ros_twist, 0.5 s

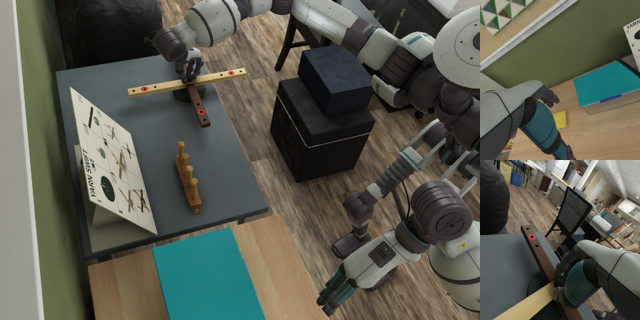R 576 -747 78, 1 -1 -100, -94 -33 0, 21, tips 20 38 153, 34 76 154, 9 81 155. L 765 235 345, 0 0 -100, -100 0 0, 119, tips 22 14 152, 30 -130 154, 6 -130 154. Base. Camera 1218 364 1210, -40 -47 -78, -82 57 8

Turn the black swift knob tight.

right_twist: {linear: {x: 0.000, y: -0.001, z: 0.003}, angular: {x: 0.00, y: 0.02, z: 0.47}}
right_gripper: {position: 0.024}
right_thumb: {thumb_x: -0.011, thumb_y: -0.052, thumb_z: 0.015}
right_index: {index_x: 0.005, index_y: 0.025, index_z: 0.007}
right_middle: {middle_x: 0.000, middle_y: 0.028, middle_z: 0.009}
left_twist: {linear: {x: 0.000, y: 0.000, z: 0.000}, angular: {x: 0.00, y: 0.00, z: 0.00}}
left_gripper: {position: 0.119}
left_thumb: {thumb_x: 0.000, thumb_y: 0.000, thumb_z: 0.000}
left_index: {index_x: 0.000, index_y: 0.000, index_z: 0.000}
left_middle: {middle_x: 0.000, middle_y: 0.000, middle_z: 0.000}
cmd_vel: {linear: {x: 0.000, y: 0.000}, angular: {z: 0.000}}
